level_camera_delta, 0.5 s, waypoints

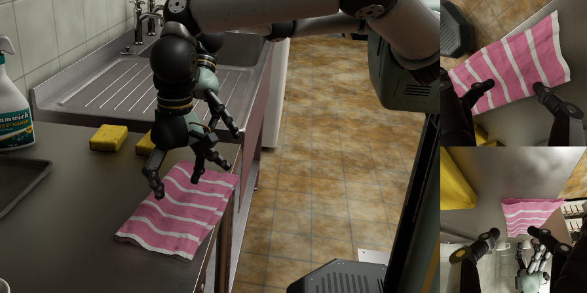R -50 440 950, -14 75 -64, 98 -1 -22, 44, tips 0 -32 145, 23 101 130, 0 30 146, -23 102 129. L -60 447 734, 3 100 0, -75 2 -67, 62, tips 0 41 145, 23 -101 131, 0 -39 147, -23 -101 131. Camera 529, 2 45 89, 100 -4 0

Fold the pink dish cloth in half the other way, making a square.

R486494523500500500501t500500500i500501499m500500500r500500500 L517504533501439500501t500500500i500498498m500500499r500498498
